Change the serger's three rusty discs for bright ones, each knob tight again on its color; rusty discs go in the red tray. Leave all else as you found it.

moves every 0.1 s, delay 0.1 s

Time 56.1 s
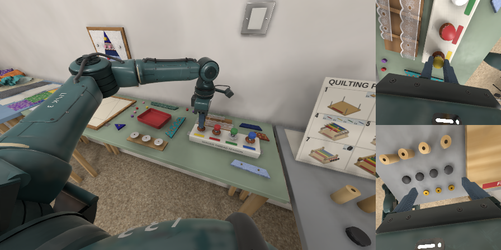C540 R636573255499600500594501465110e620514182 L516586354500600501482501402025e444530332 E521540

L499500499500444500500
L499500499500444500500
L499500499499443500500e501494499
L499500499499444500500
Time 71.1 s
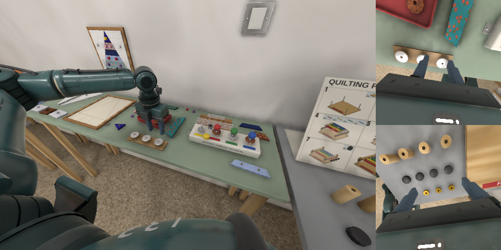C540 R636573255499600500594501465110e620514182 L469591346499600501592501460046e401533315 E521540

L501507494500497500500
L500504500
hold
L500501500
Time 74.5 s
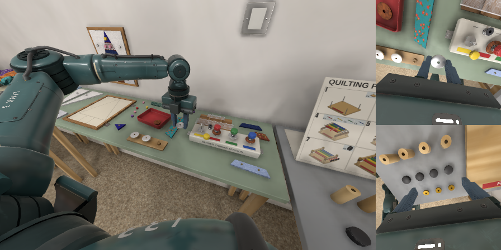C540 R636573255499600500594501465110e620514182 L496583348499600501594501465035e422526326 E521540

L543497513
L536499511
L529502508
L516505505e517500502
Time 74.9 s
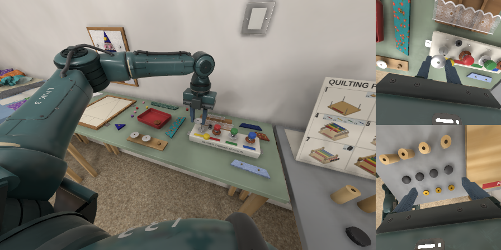C540 R636573255499600500594501465110e620514182 L513582353499600500594501465035e440526330 E521540

L505508502e506501501
L500507500e499501500
hold
L500500500
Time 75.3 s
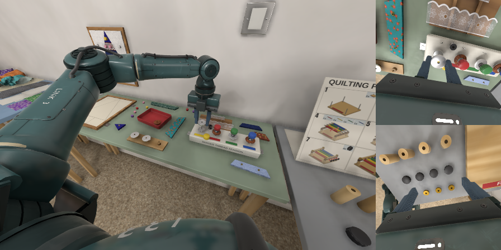C540 R636573255499600500594501465110e620514182 L516585354500600501594501465035e444527331 E521540

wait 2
L500501501
L500502501
L500503502
L500504502
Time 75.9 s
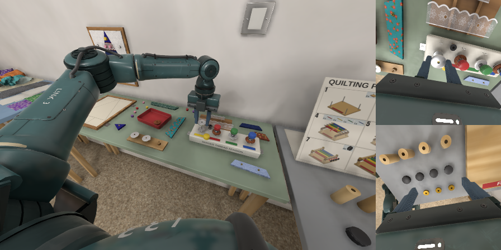C540 R636573255499600500594501465110e620514182 L516585354500600501594501465035e444527331 E521540

L500505501
L500505500
L500506500
hold
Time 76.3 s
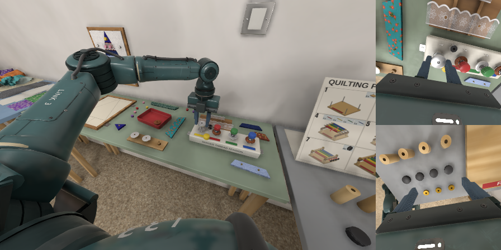C540 R636573255499600500594501465110e620514182 L516587354500600501593501464035e444528331 E521540

hold
hold
L500502500
L500506500
L500511500
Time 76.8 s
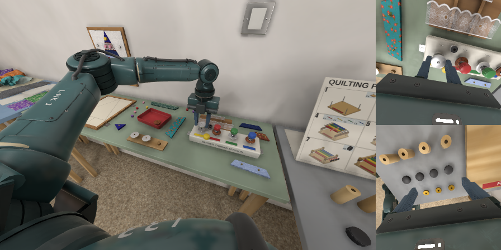C540 R636573255499600500594501465110e620514182 L516588354500600501594501465035e444528331 E521540

L500513500
L500510500
L500506500499500500511
L500503500
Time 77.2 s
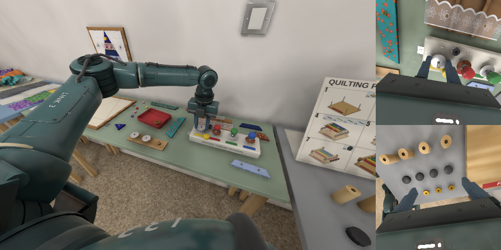C540 R636573255499600500594501465110e620514182 L516593354500600501594501465035e444531331 E521540

hold
hold
L500499500
L500494500
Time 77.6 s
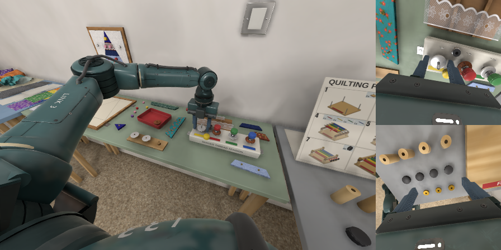C540 R636573255499600500594501465110e620514182 L516593355500600500594500465046e444531332 E521540

L500487500501500500481
L503477501
L508471503
L520478508e523488498
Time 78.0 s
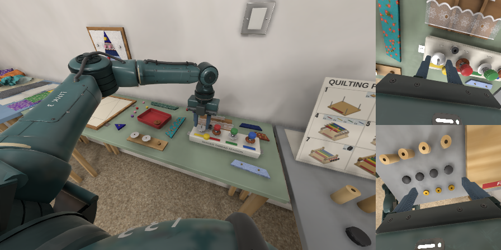C540 R636573255499600500594501465110e620514182 L516588355500600501594501465034e445529331 E521540

L528492512
L523510510
L511522505
L503519502
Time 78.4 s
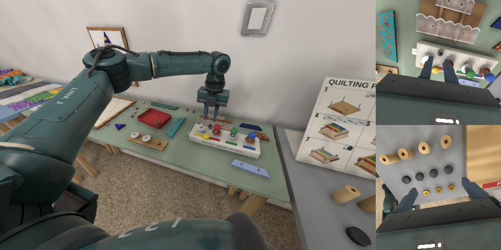C540 R636573255499600500594501465110e620514182 L525584358499600501594501465027e455527331 E521540

L501510500
L500504500
L500502500
L500501500
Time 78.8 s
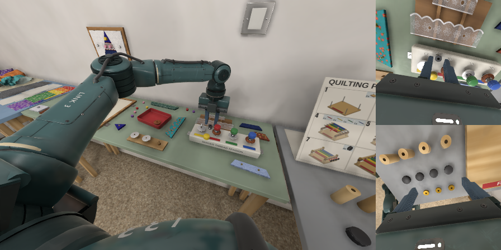C540 R636573255499600500594501465110e620514182 L526589359500600501594501465027e456530331 E521540

hold
hold
L500503500
L500506501
L500510501
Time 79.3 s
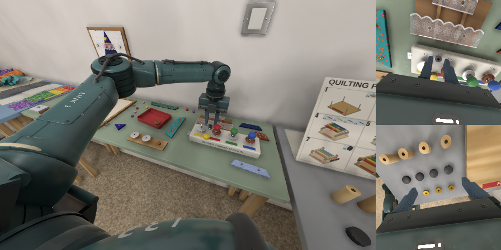C540 R636573255499600500594501465110e620514182 L526590359500600501594501465027e456530331 E521540

L500512500
L500510500
L500505500
L500502500
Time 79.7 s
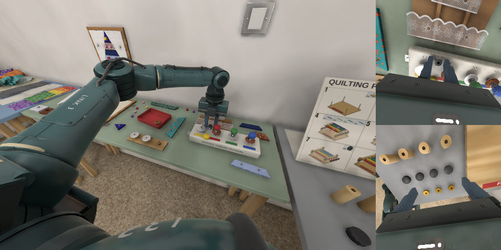C540 R636573255499600500594501465110e620514182 L526594359500600501593501465027e456533332 E521540

hold
L500500500499500500482
L500500500
hold
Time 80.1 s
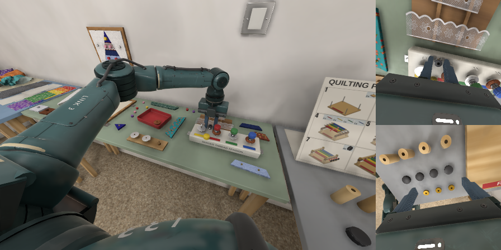C540 R636573255499600500594501465110e620514182 L526595359500600500594500465022e456533332 E521540

hold
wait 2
L500497500
L500494500
L500489500
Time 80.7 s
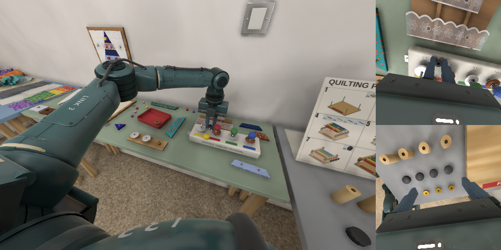C540 R636573255499600500594501465110e620514182 L526594359500600500594500465017e456533332 E521540

L499485500
L497481499
L493479497e492486498
L485481494
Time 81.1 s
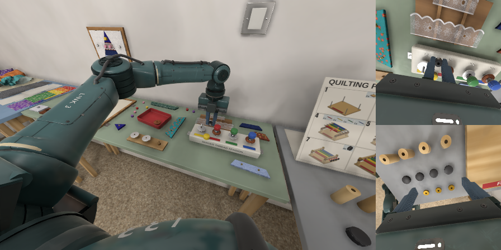C540 R636573255499600500594501465110e620514182 L526588359500600500594500465017e456530331 E521540

L479486491
L479492491
L483498492
L491502496
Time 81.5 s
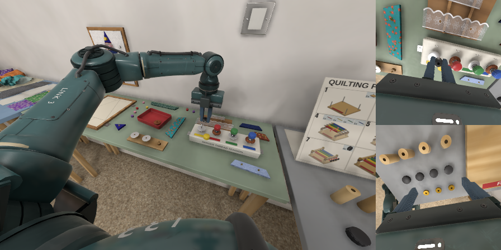C540 R637573255499600500594501465110e620514182 L518582356500600500594500465017e447526331 E521540

L497504499
hold
L500502500
hold
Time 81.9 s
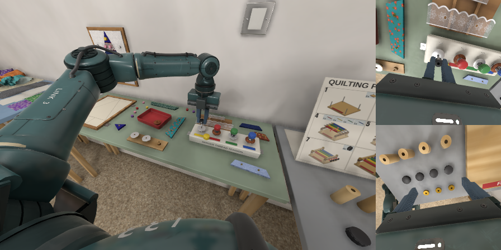C540 R636573255499600500594501465110e620514182 L516583354500600500594500465017e444527331 E521540

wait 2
L500501500
L500502500
L500503500
L500504500
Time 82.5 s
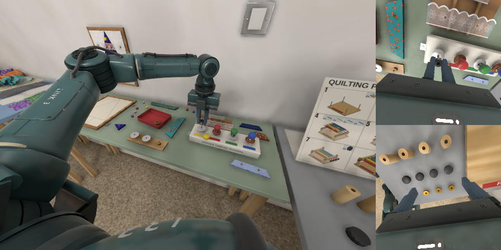C540 R636573255499600500594501465110e620514182 L516584354500600500594500465017e444527331 E521540

L500505500
L500505500
L500503500
hold
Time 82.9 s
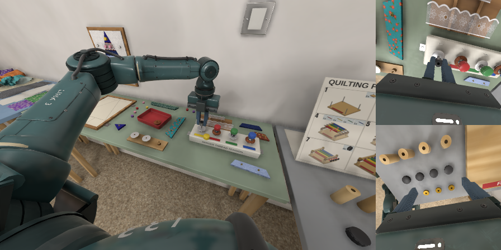C540 R636573255499600500594501465110e620514182 L516586354500600500594500465017e444528331 E521540

hold
L500505500
L500510500
L500510500
L500508500501500500511
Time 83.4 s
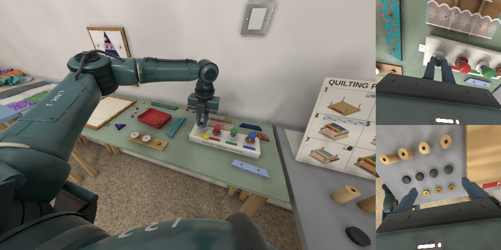C540 R636573255499600500594501465110e620514182 L516588354500600500594500465017e444529331 E521540

L500505500
hold
hold
L500499500
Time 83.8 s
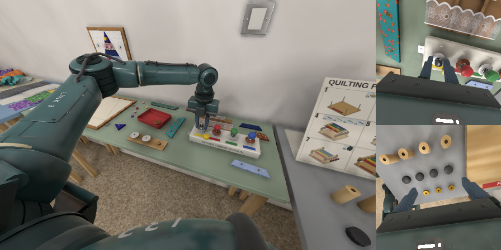C540 R636573255499600500594501465110e620514182 L516591354500600501594501465028e444530331 E521540

L500497500
L500494500
L500491500
L500488499500500500507
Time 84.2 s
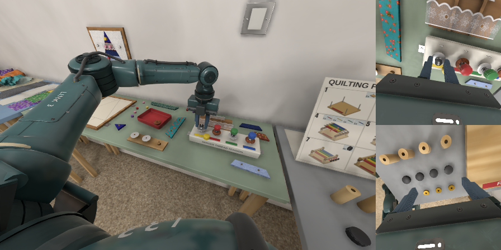C540 R636573255499600500594501465110e620514182 L516589354500600501594501465028e444529331 E521540

L502485495e502490498
L505486490
L509495482
L511506478
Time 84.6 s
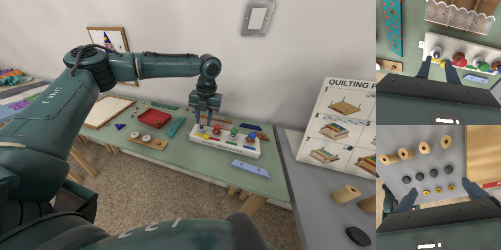C540 R636573255499600500594501465110e620514182 L517583351500600501594501465035e444526331 E521540

L509512481
L506513488
L503511494499500500500
L501508498
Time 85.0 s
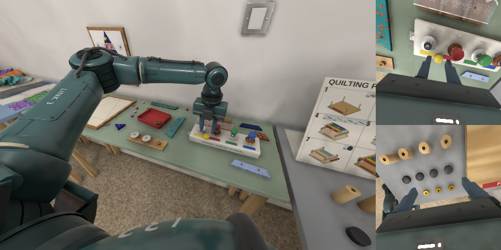C540 R636573255499600500594501465110e620514182 L520588344499600501594501465035e447527331 E521540

L500504500
L500502500
hold
hold
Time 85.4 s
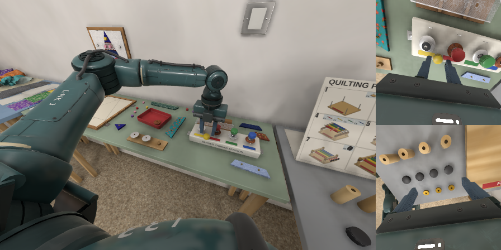C540 R636573255499600500594501465110e620514182 L521590344500600500593500465035e447528331 E521540

hold
L499503499
L498506498
L498510499
L499513500
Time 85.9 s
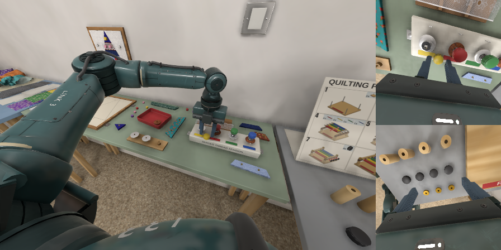C540 R636573255499600500594501465110e620514182 L520591344500600500593501464035e446529331 E521540

L500511500
L500505500
hold
L500501500
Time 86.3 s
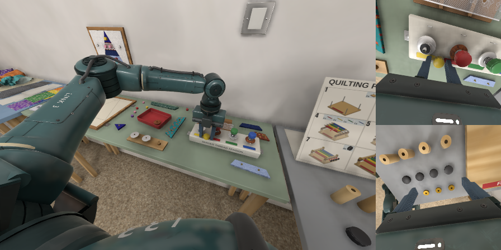C540 R636573255499600500594501465110e620514182 L520595344500600500593501464035e446531332 E521540

L500501500500500500481
hold
hold
hold
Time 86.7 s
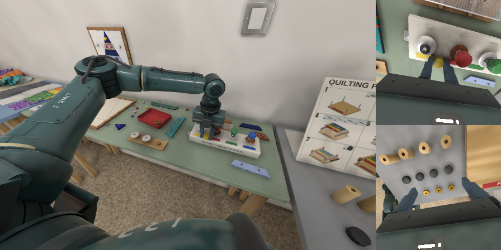C540 R636573255499600500594501465110e620514182 L520595344500600500593501464025e446531332 E521540

hold
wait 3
L500497500500492500500e500494499
L500493500500484500500
L500488499500480500500
